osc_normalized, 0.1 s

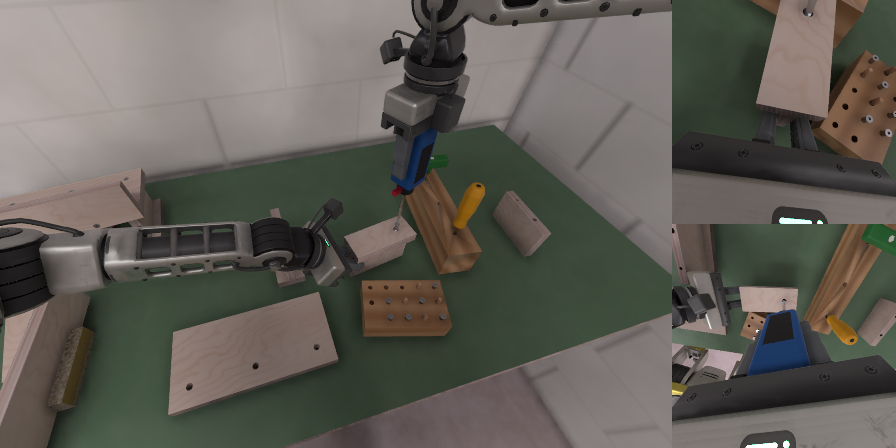R 472 -112 259, 0 -1 -100, 66 -75 1, 42. L 432 -34 47, 31 -63 -71, -89 -45 0, 17. Base. Head 0 50. Camera 114 1 536, 65 0 -76, 1 -100 0

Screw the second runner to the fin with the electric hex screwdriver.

[0.000, 0.000, 0.000, 0.000, 0.000, 0.000, 0.42, 0.000, 0.000, 0.000, 0.000, 0.000, 0.000, 1.00, 0.000, 0.000, 0.000, 0.000, 0.000]
